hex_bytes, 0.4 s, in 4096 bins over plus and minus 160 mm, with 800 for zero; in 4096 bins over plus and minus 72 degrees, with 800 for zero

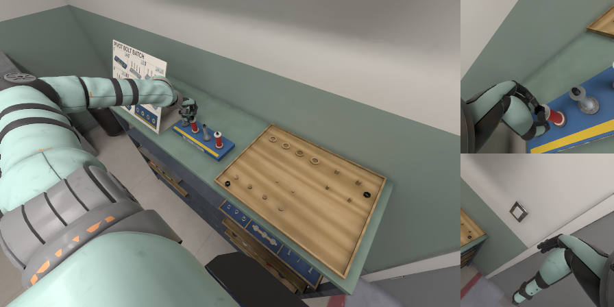R 506 73 -24, 0 100 0, 64 0 76, 81, tips 13 -10 103, 18 89 104, 3 90 105. L -182 487 585, -1 100 -1, -41 -1 -91, 6, tips 15 -25 90, 15 -51 92, 6 -37 55. Base. Head 40 47. Camera 580, -4 77 63, 100 6 0

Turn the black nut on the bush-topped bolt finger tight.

8037FD7FE8008008000008008008008008008008008008008047E97FB8007F1C0FFFF8008008008008008008007FF7ED800800800800800
